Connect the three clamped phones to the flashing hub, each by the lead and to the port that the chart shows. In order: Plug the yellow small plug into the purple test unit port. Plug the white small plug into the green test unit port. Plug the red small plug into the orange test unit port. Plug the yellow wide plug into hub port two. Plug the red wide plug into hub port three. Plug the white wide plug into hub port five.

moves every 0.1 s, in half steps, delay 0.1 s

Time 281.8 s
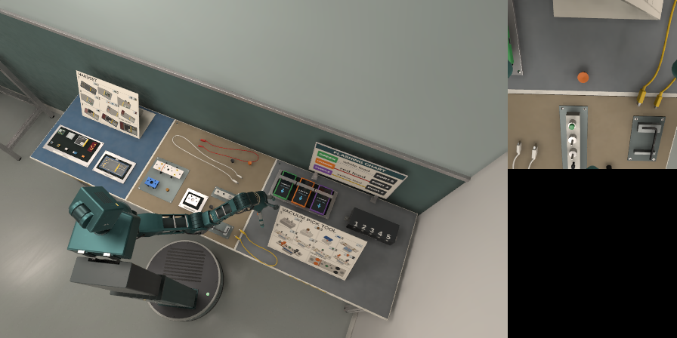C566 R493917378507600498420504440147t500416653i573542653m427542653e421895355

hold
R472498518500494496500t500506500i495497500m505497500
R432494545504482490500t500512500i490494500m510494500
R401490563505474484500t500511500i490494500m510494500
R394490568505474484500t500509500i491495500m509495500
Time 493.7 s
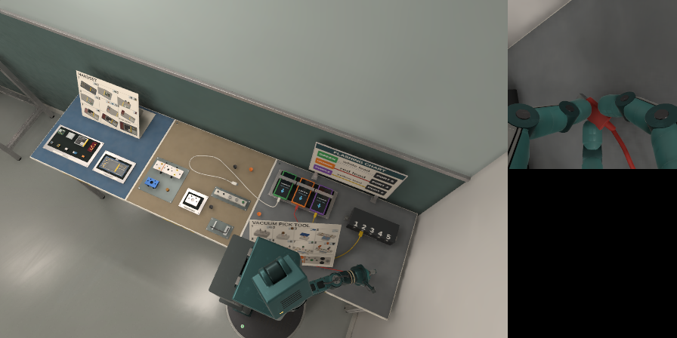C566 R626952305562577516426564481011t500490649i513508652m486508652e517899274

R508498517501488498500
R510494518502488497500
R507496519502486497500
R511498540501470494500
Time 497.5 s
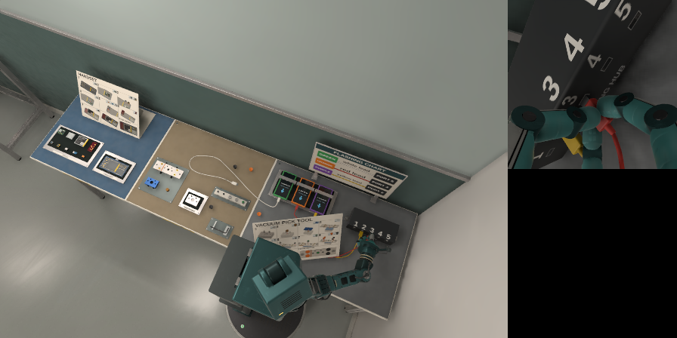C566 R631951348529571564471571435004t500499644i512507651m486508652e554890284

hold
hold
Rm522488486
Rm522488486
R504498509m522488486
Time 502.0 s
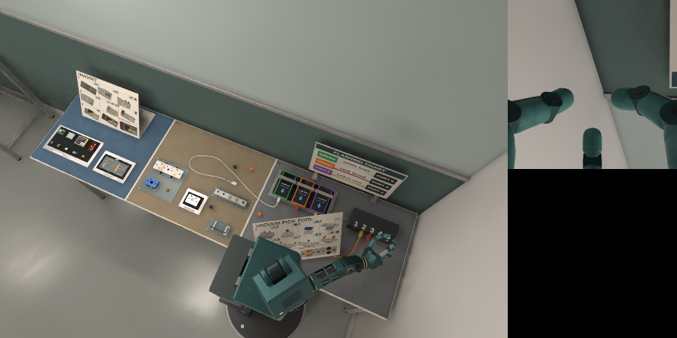C566 R644906335580480557452423542039t500472653i524514653m476514652e530898280

R509450489582534542500
R506448487582534542500
R504448486582534542500
R502448482582534542500
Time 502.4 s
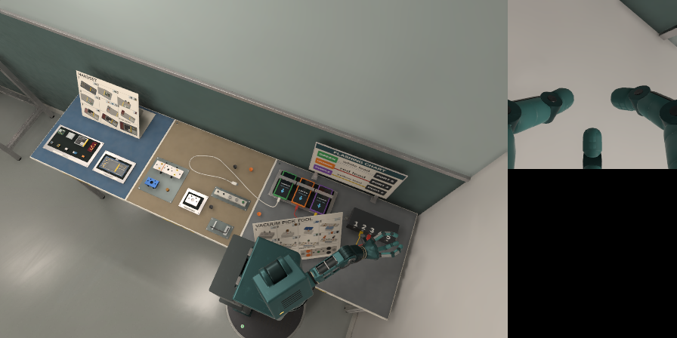C566 R645896331596484522485401494039t500472653i524514653m476514652e531897283

R501444479581534544500
R499444478580534545500
R499440476576534548500
R500438474574534551500
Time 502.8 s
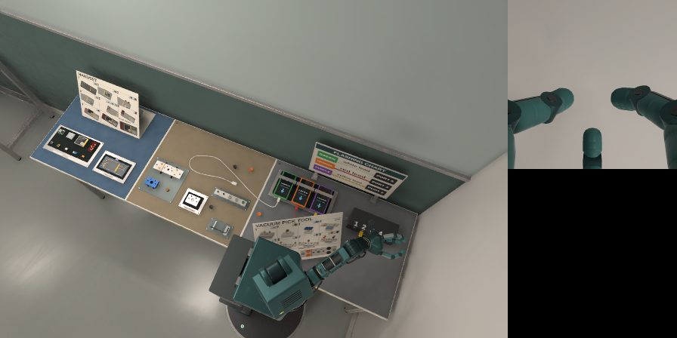C566 R645885326599513495507421439039t500472653i524514653m476514653e538895287

R500440474565532550500
R500462481540522534500
R501486491
hold
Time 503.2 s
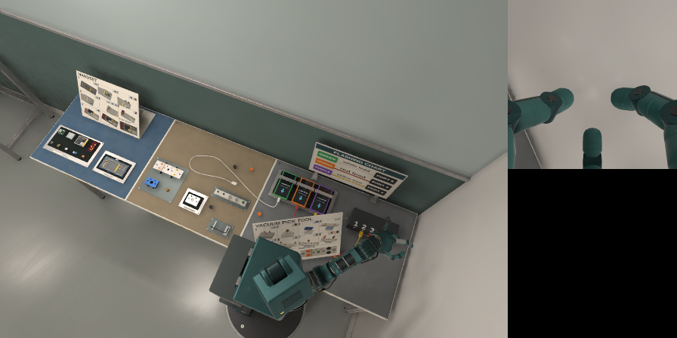C566 R645876322589545488512453413039t500472653i524514653m476514652e553888292

hold
hold
B496500500
B489500500
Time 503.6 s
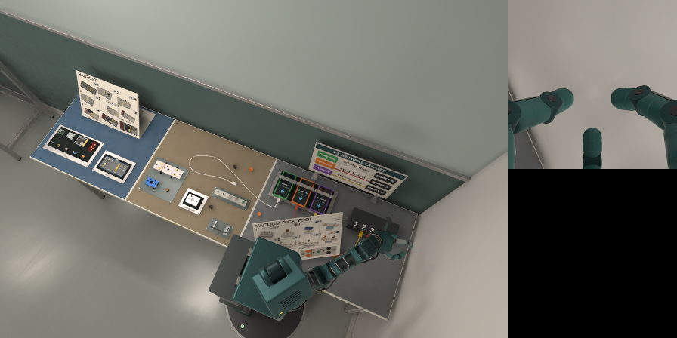C566 R644876322589544488512453413039t500472653i524514653m476514652e554888293

B481500500
B473500499
B465500499
B458500499
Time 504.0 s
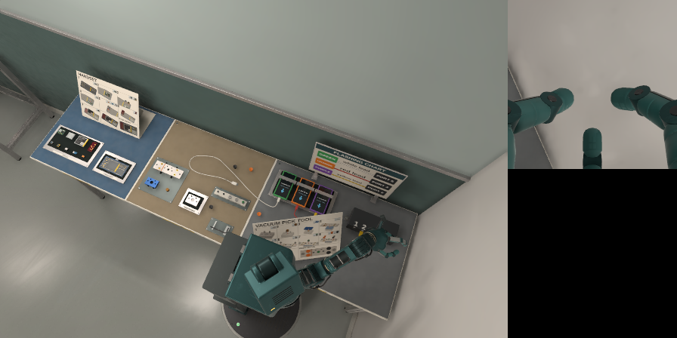C566 R637876325589545488512453413039t500472653i524514653m476514652e547888295

B452500500
B446500500
B440500499
B436500499
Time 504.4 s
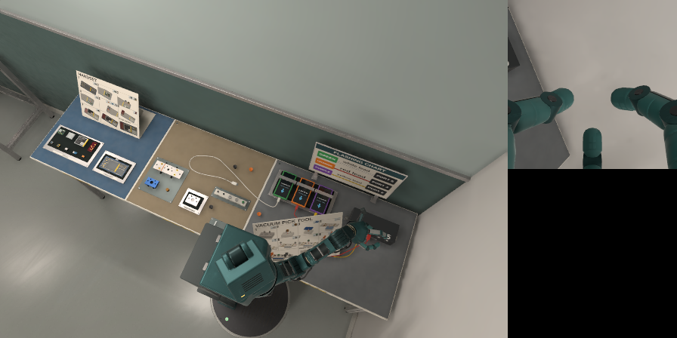C566 R617876333589544488512453413039t500472653i524514653m476514652e528888303

B433500499
B431500499
B428500499
B427500499
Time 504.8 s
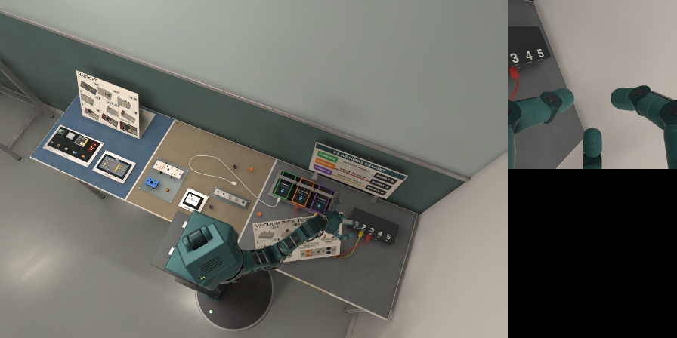C566 R590876344589544487511452413039t500472653i524514653m476514652e502888314

B427500499
B429500499
B430500499
B433500499
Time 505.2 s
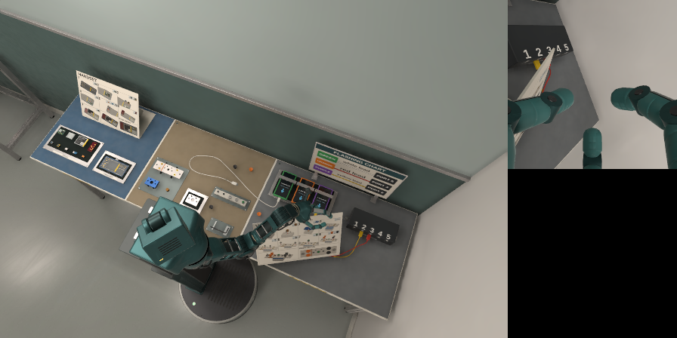C566 R561876356589544487511452413039t500472653i524514653m476514652e474888326

B436500499
B441500499
B446500499
B452500499
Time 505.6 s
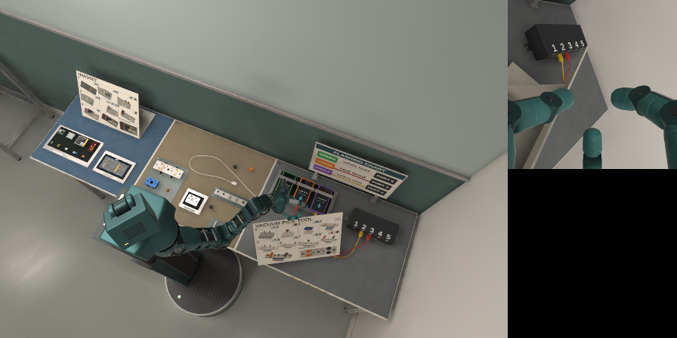C566 R537875366589544487511452413039t500472653i524514653m476514652e449888336

B459500500
B466500500
B473500500
B481500499
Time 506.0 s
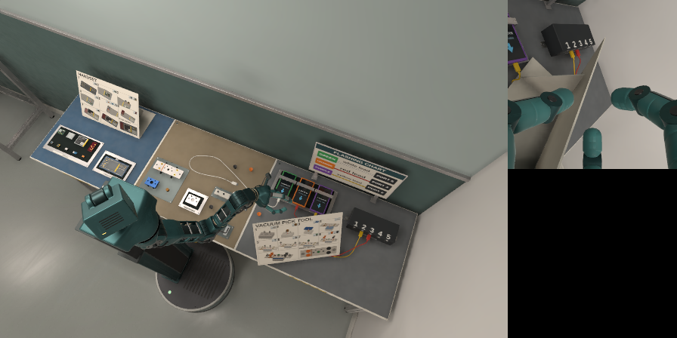C566 R521875373589544487511452413039t500472653i524514653m476514652e432888344

B489500500
hold
hold
hold
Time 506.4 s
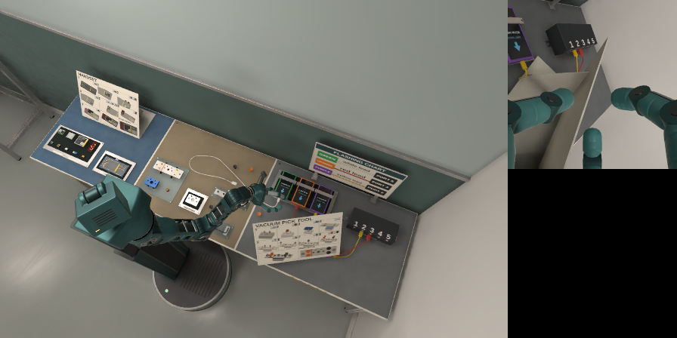C566 R518875374589544487510452413039t500472653i524514653m476514652e427888346

R503500499
hold
hold
hold
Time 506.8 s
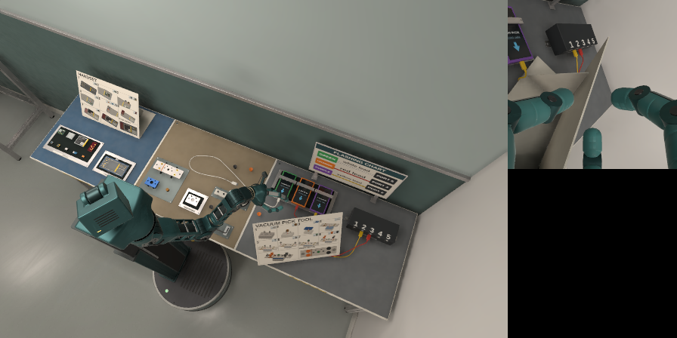C566 R518876374589544487511452413039t500472653i524514653m476514652e427888346

hold
hold
R534520483t500505500i496498500m504498500
R562542468t500508497i490494496m509495497
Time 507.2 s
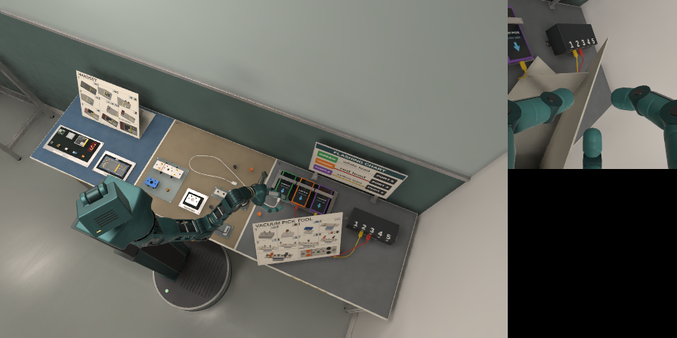C566 R519876374589544487511452413039t500472653i524514653m476514652e427888346

R575552460t500502500i497498500m502499500
R570556459500498500500t500505499i494496498m505497498
R551564456t500511496i487492494m513492494
R528570459t500502499i497498499m503498499
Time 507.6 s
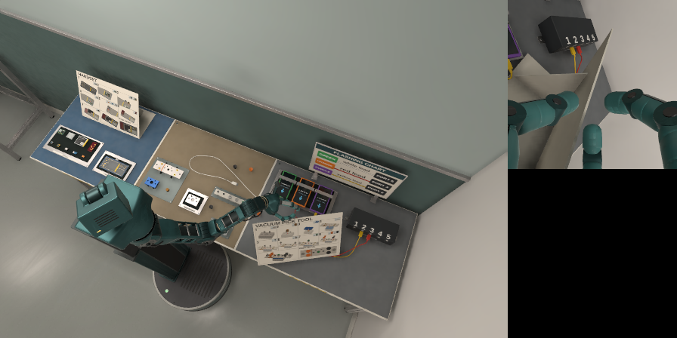C566 R534887365589545487511452413025t500478652i517510651m482511651e431887341

R511558467t500496501i505503502m496503502
R501542479t500492503m488507506
R501526487t500496502m490506504
R503518492t500501501i499499501m500500502
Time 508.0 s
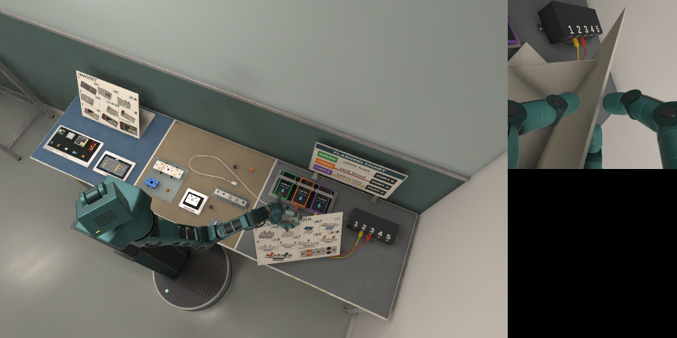C566 R536898359589544487511452413027t500477652i518511652m481511652e428889337

R501510494t500504500i497498500m504498500
Rt500505500i496498500
Rt500505500i495497500m506497499
Rt500504500m505497499
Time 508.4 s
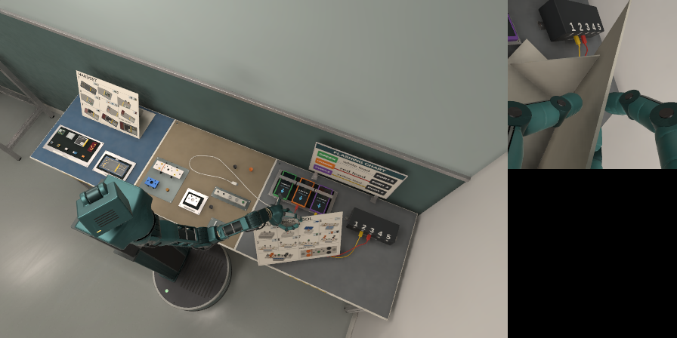C566 R537900358589544487511452413022t500481652i516510652m482510653e427890336

Rt500505500i495497500m505497500
Rt500505500i495497500m505497500
Rt500505500i495497500m505497500
Rt500505500i500500499m505497499
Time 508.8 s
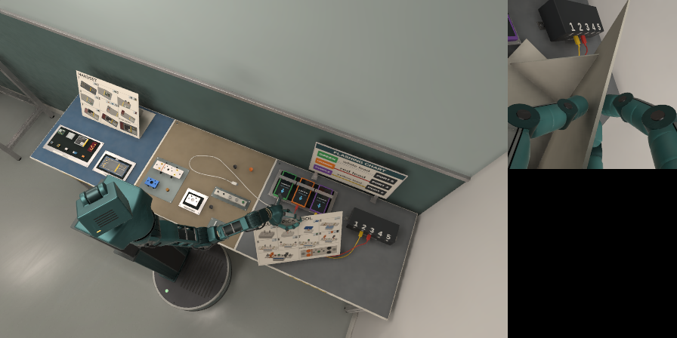C566 R537900358589544487511452413011t500487652i512507653m487507653e427890336

Rt500505500m506497499
Rt500499500m506497499
Rt500499499
Rt500499499m507496498
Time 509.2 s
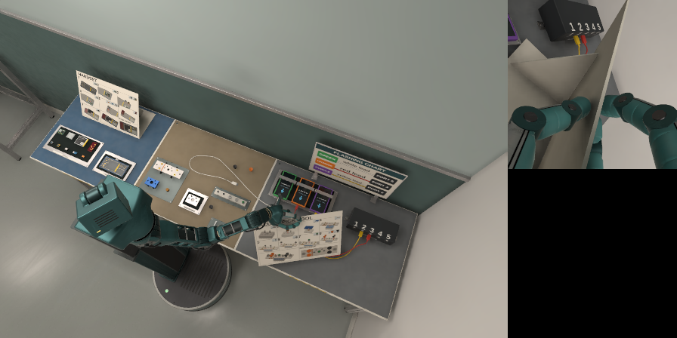C566 R536900358589544487511452413008t500489653i512507652m490506654e427890336

Rt500515493i486492492m516491489
Rt500526486i473484480m529483476
Rt500533477i466480469m536479463
Ri471483473m535480465
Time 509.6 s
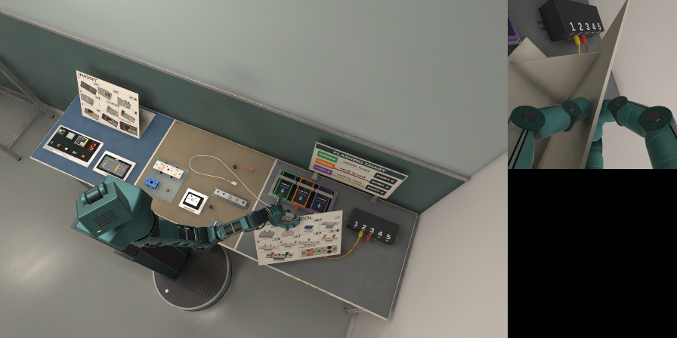C566 R537900358589544487511452413000t500490652i506504649m494504652e427890336

R499500502i472484474
Ri471483473m533481467
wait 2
R502494489502502501500
R503486476502506501500
R505478465500510500500
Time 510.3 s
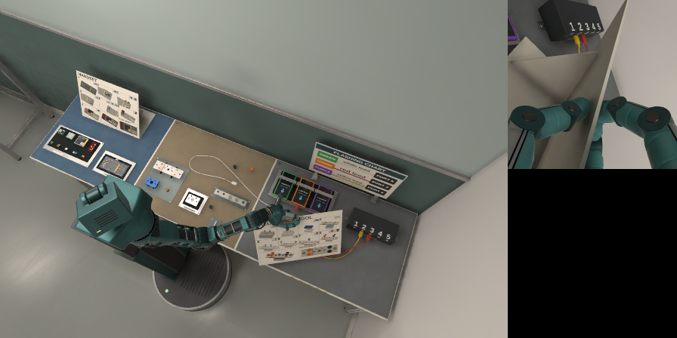C566 R537900357588545487511452413000t500490652i505503649m495503651e427890336

R506478461498510499500
R509480463499508497500
R511488467500506500500t500532477m533481466
R514492471
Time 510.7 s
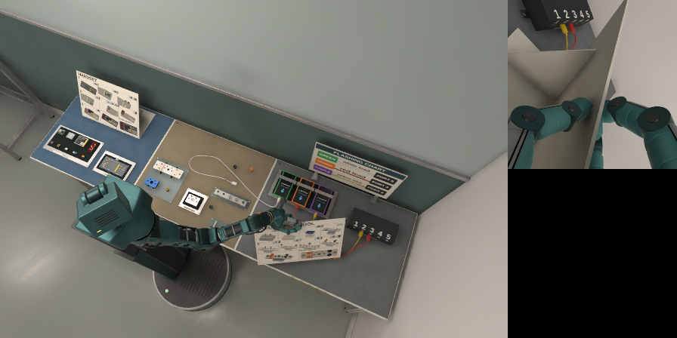C566 R538896350588544481505453412000t500490652i506503649m495503651e429889335

R515492472498502499500
R515484476498506499500
R514478478498508499500
R512476481500510500500
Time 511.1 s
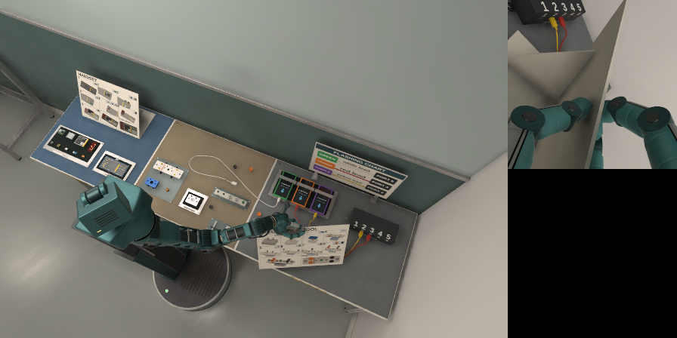C566 R541894344587545478502453412000t500490652i506503649m495503651e432887333

R512478484500512500500
R518480490500522500500
R524484499498534499500
R528490508498542499500
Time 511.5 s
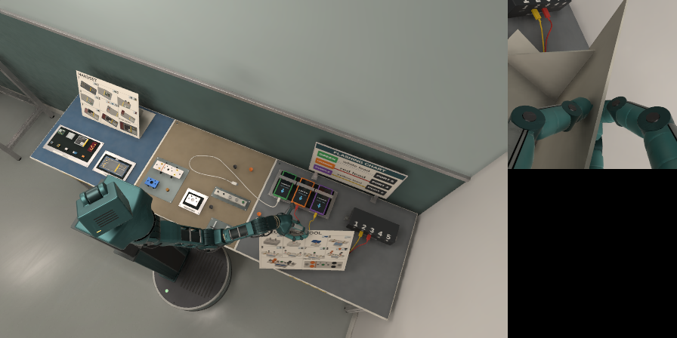C566 R545890340584545469493453412000t500490652i505503649m495503651e436885334

R528496513498544499500
R526504511500540500500
R523514512500534500500
R519526514498520499500
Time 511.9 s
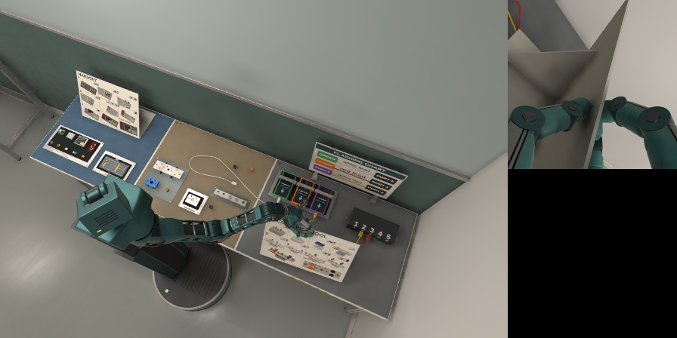C566 R551889341571545445467452419000t500490652i506503649m495503651e444878342

R516532520
R513530525500496500500
R512522529500492500500
R512518529500490500500
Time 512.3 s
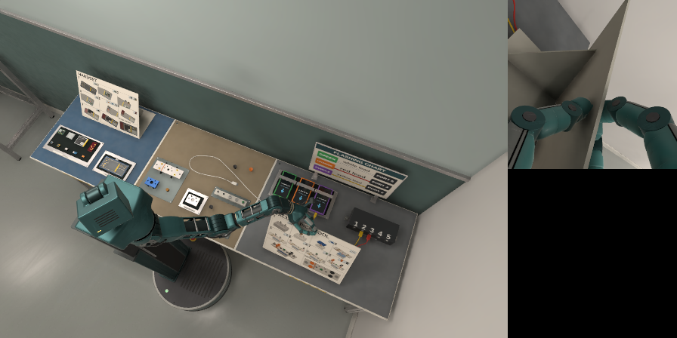C566 R554896345566544439460452422000t500490652i506503649m495503651e447874346

R510514522500492500500
R506506513500494500500
hold
hold
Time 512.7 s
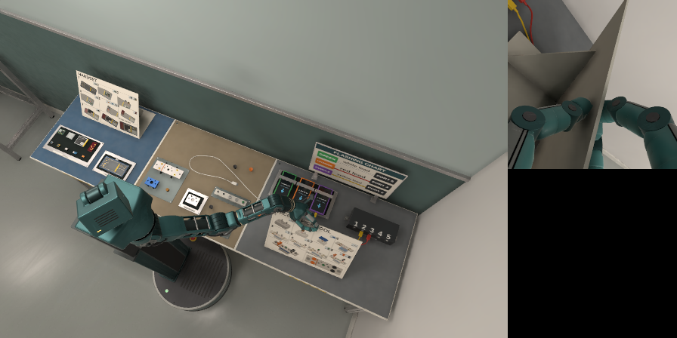C566 R557899350569544443464452420000t500490652i506503649m495503651e448873347

hold
hold
R502504508
R505508515
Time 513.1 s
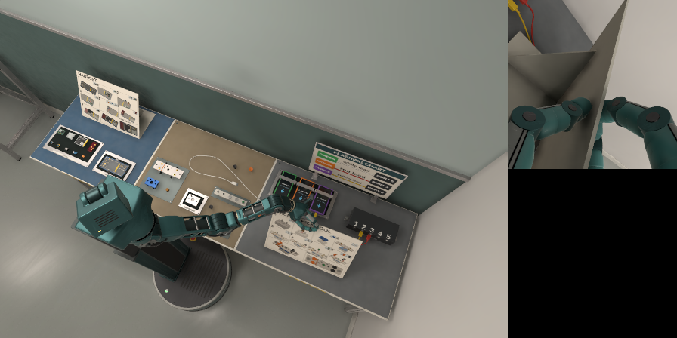C566 R557899350569544443465452419000t500490652i505503649m495503651e448873347

R507510519
R507510516
R503508511
hold
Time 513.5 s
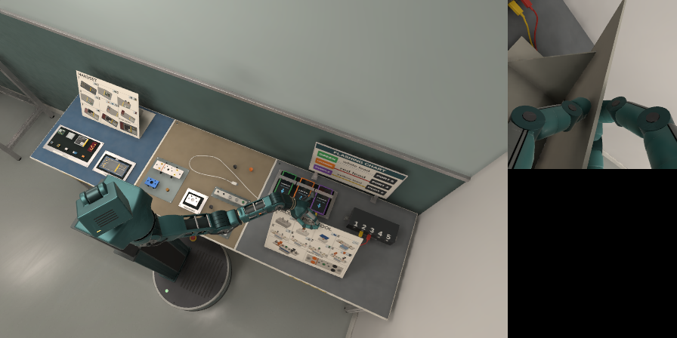C566 R559900353569544443464452420000t500490652i505503649m495503651e450870349

hold
R502500501500500500500
hold
hold
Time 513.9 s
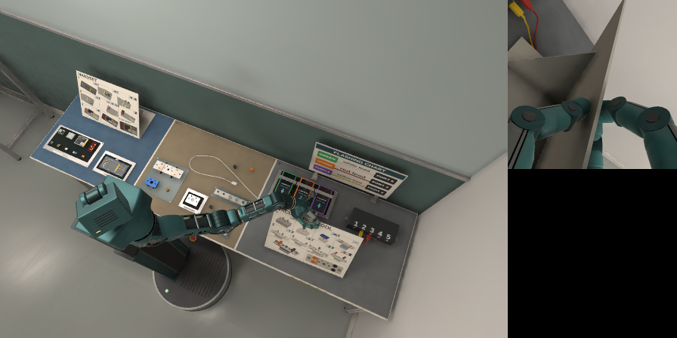C566 R559900353569544443464452420000t500490652i505503649m495503651e450870350

hold
hold
R500498500
hold
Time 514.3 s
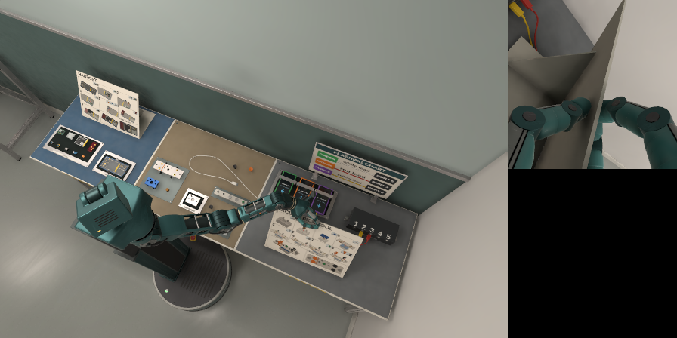C566 R559900353569544443464452420000t500490652i505503649m495503651e450870350

Ri472484473m532481466
Ri473485473m531482466
hold
Ri474485473m531482467
hold
Ri475485473m530483467
Rt500528481i479488478m526485473
Rt500513493i492496492m510494491
Rt500499500i504502500m496502501
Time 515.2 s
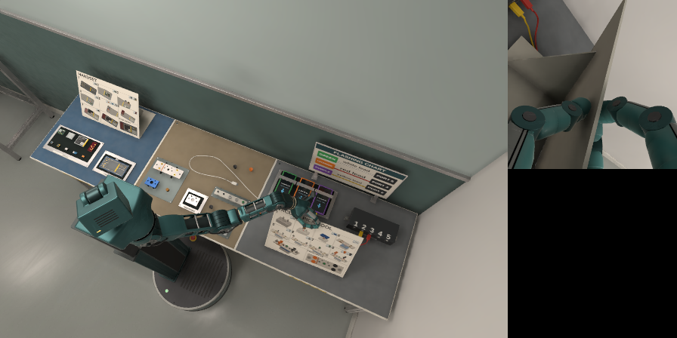C566 R559900353569544443464452420000t500490652i506503647m495503650e450870349

Rt500499500i505503501m495503501
Rt500498500i505503501m495503501
Rt500499500i504502501
Rt500496499i504502501m496502500
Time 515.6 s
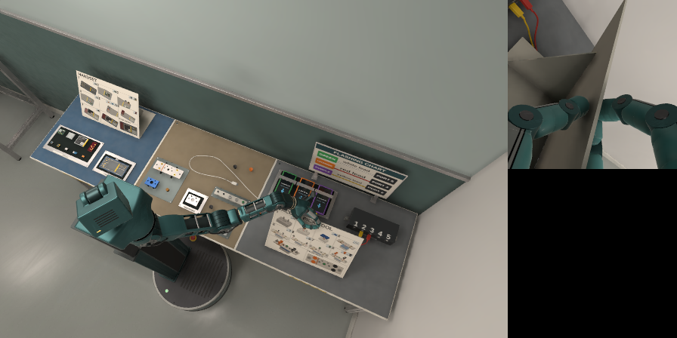C566 R559900353570544443464452420007t500487653i510506648m490506651e451870349

Rt500491500i509505503m490506501
Ri509505503
Ri506503503m493504501
hold
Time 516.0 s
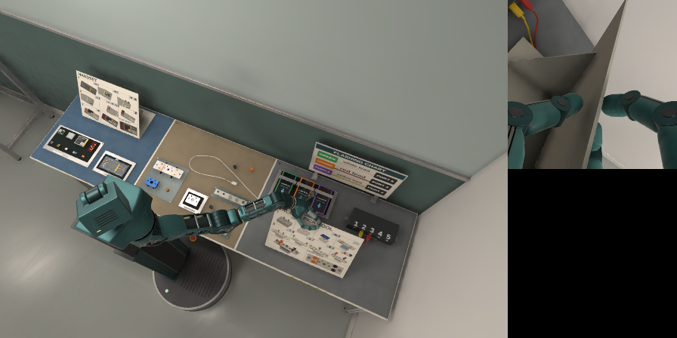C566 R559900353570544443464452420024t500480653i517510650m482510652e450870350

R500496504
R501490510502500501500i500500501
R506474518
R508460521
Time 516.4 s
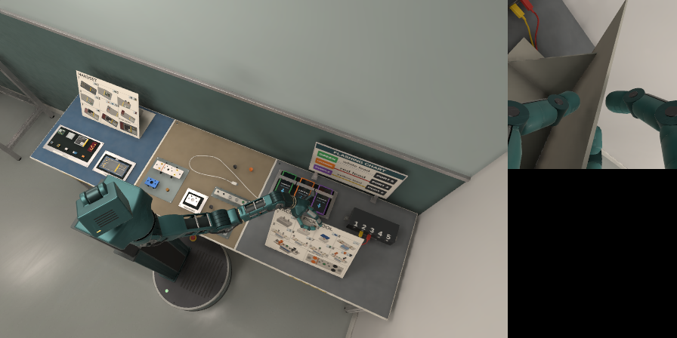C566 R559899354569544443465452420029t500478653i520511652m480512652e451869350

R510452525m501500500
R508450529
R485452554505498508500
R454456589513496517500
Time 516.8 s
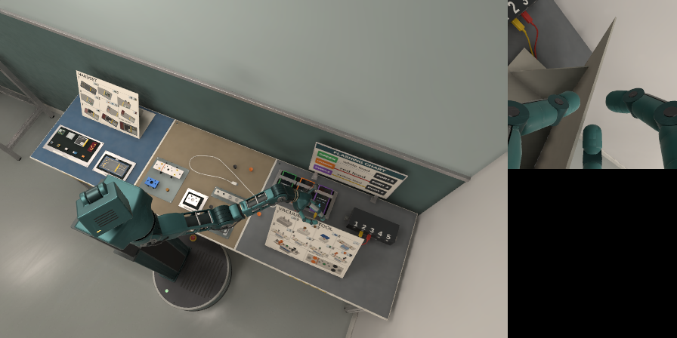C566 R561890359569544443465453419028t500478653i520511653m480512652e454864353

R430464607518494521500
R419476607518494523500
R409500596517492525500
R404522586517492525500
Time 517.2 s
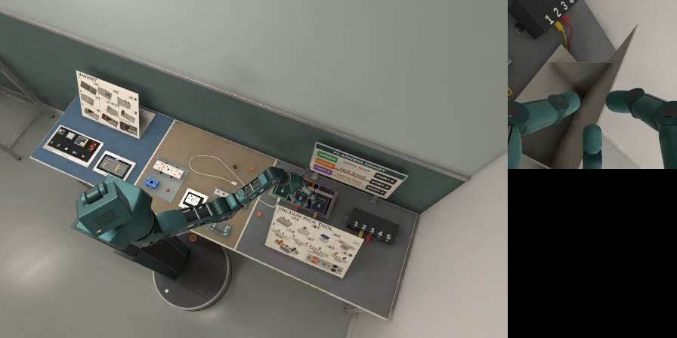C566 R548883380564560452474458413028t500478653i520511653m480511652e451862362

R398544573517494525500
R395554562517494525500
R394562556518494523500
R393568554518494523500
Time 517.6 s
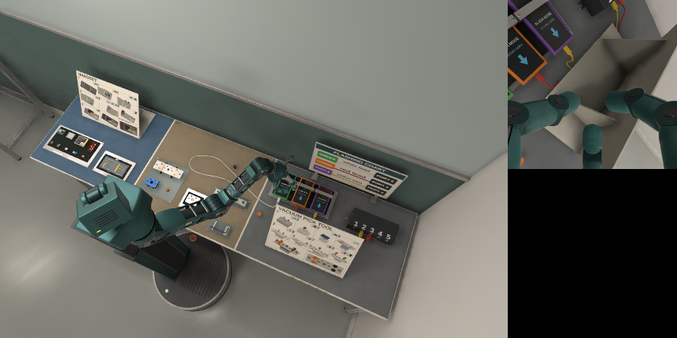C566 R526890397555575464486466407028t500478653i520511653m480511652e443868366

R394570549517494522500
R395570550516494524500
R397572549516494524500
R398574547518494523500
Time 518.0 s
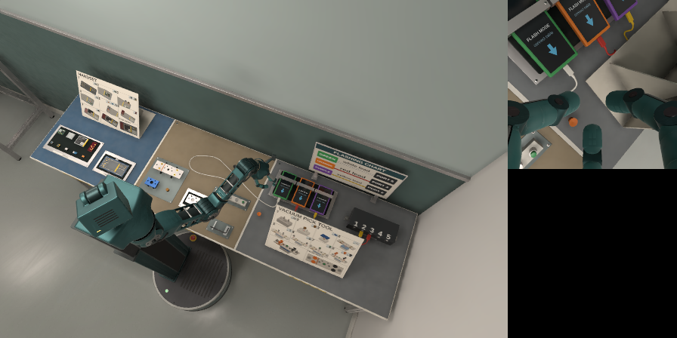C566 R503905409543587477496476403028t500478653i520511653m480511652e432877365

R399576545518492523500
R400578543517492522500
R402582540517494522500
R404586537517494522500
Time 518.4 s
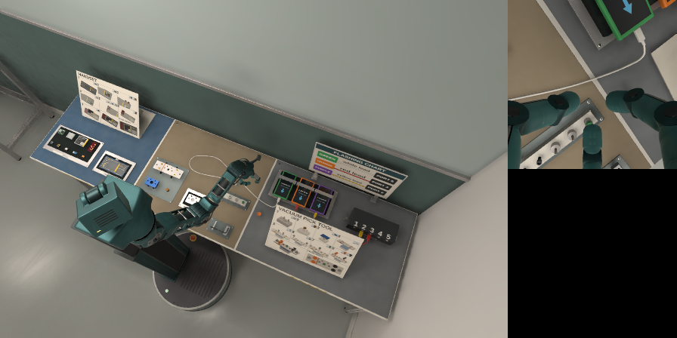C566 R481921419529595490504488401028t500478653i520511653m480511652e422885362

R409590533517494522500
R414590529517492522500
R430576522514494518500
R446558518513496513500
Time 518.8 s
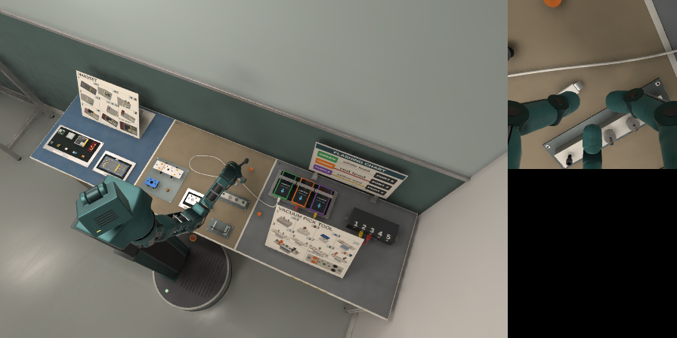C566 R461941426513599502509501400028t500478653i520511653m480511652e414890357

R462542512508498510500
R473530509506498506500
R485516505505498503500
hold
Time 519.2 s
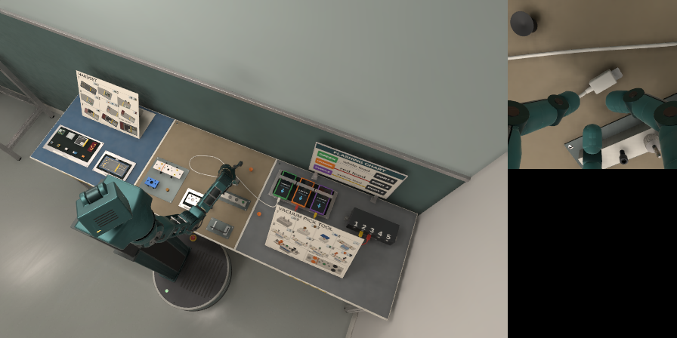C566 R451950430505600509511508401028t500478653i520511653m480511652e410892355

hold
hold
hold
R522516502484496492500
